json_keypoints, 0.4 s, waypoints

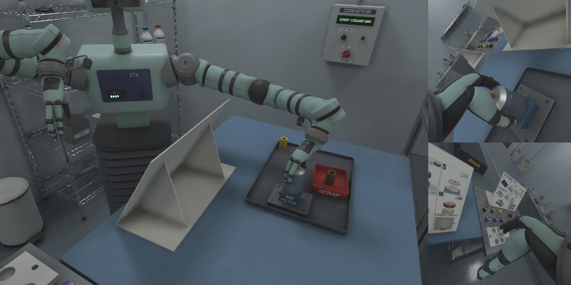R 474 -119 1133, 0 0 -100, 100 0 0, 81, tips 13 -10 103, 18 89 104, 3 89 105. L 558 499 959, 0 0 -100, -57 82 0, 59, tips 13 -3 105, 20 -75 105, 5 -75 106. Base. Camera 1164 127 1454, -85 17 -50, 19 98 2
{"right": {"points": [474.2, -118.9, 1252.7, 423.5, -119.1, 1132.8, 524.1, -119.0, 1132.5], "thumb": [12.6, -10.2, 103.3], "index": [17.8, 89.0, 104.3], "middle": [3.4, 89.5, 105.3]}, "left": {"points": [557.6, 499.2, 1079.0, 535.3, 531.7, 958.8, 580.4, 466.2, 959.1], "thumb": [12.9, -3.1, 104.5], "index": [20.4, -75.4, 105.5], "middle": [5.3, -75.0, 105.6]}, "base": [0.0, 0.0, 0.000]}

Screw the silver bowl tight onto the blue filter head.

{"right": {"points": [472.9, -118.5, 1253.2, 422.3, -118.7, 1133.4, 522.9, -118.6, 1133.1]}, "left": {"points": [557.5, 500.2, 1079.4, 518.1, 510.2, 959.6, 595.3, 490.0, 959.1], "thumb": [13.0, -3.3, 104.5], "middle": [5.6, -75.0, 105.6]}, "base": [0.0, -0.1, 0.000]}
